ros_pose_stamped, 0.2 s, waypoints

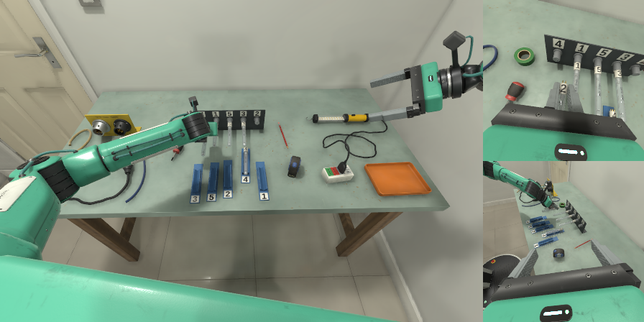R 645 -258 359, 25 80 -54, 97 -16 20, 110. L 736 242 105, 69 13 -71, 17 -98 -1, 17. Camera 132 11 678, 63 9 -77, 14 -99 0
right_pose: {position: {x: 0.6454, y: -0.2579, z: 0.3593}, orientation: {x: -0.637, y: -0.605, z: -0.416, w: 0.235}}
right_gripper: {position: 0.1100}
left_pose: {position: {x: 0.7359, y: 0.2421, z: 0.1047}, orientation: {x: -0.921, y: -0.080, z: -0.379, w: 0.036}}
left_gripper: {position: 0.0166}

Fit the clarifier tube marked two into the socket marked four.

right_pose: {position: {x: 0.6452, y: -0.2581, z: 0.3593}, orientation: {x: -0.637, y: -0.605, z: -0.416, w: 0.235}}
left_pose: {position: {x: 0.7818, y: 0.2742, z: 0.0847}, orientation: {x: -0.919, y: -0.086, z: -0.383, w: 0.034}}
left_gripper: {position: 0.0095}
